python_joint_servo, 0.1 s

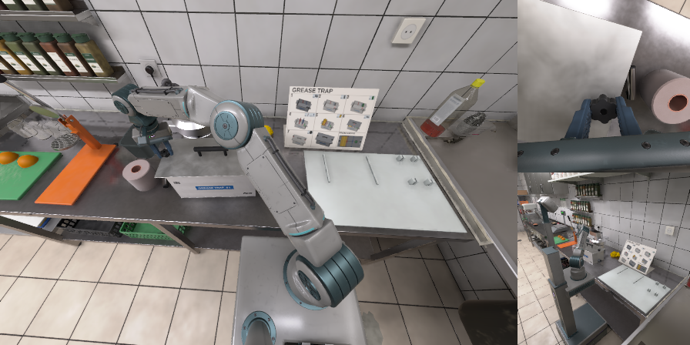R joints -37 55 42 56 -34 80 -133, 437 541 195, -1 0 -100, -41 91 0, 32. Torso joints 527. Base. Head 3 54. Camera -4 154 706, 58 3 -81, 5 -100 0
arm.servo_j([-0.642, 0.955, 0.737, 0.981, -0.586, 1.391, -2.324])
arm.gripper.move(0.032)
torso.move(0.527)
base.move(0.000, 0.000, 0.000)
head.move(0.051, 0.948)

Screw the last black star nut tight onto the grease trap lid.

arm.servo_j([-0.643, 0.957, 0.736, 0.980, -0.587, 1.390, -2.324])
arm.gripper.move(0.030)
